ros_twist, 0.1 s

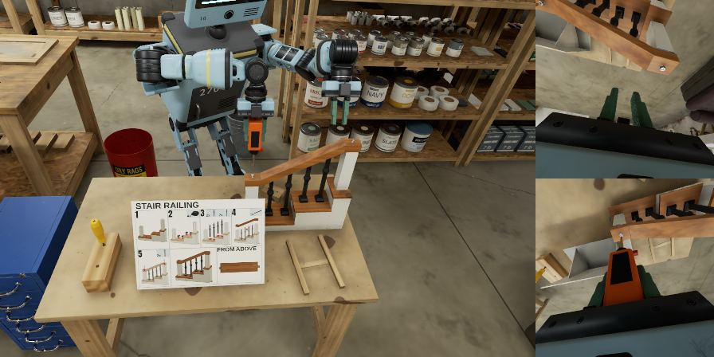R 577 -135 419, 22 -13 -97, 50 87 0, 42. L 716 91 486, 41 -23 -88, 49 87 -1, 24. Base. Camera 1334 -673 1058, -59 47 -66, 58 81 7

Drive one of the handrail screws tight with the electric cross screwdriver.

right_twist: {linear: {x: -0.006, y: -0.005, z: -0.030}, angular: {x: 0.00, y: 0.00, z: 0.00}}
right_gripper: {position: 0.032}
left_twist: {linear: {x: 0.000, y: 0.000, z: 0.000}, angular: {x: 0.00, y: 0.00, z: 0.00}}
left_gripper: {position: 0.024}
cmd_vel: {linear: {x: 0.000, y: 0.000}, angular: {z: 0.00}}
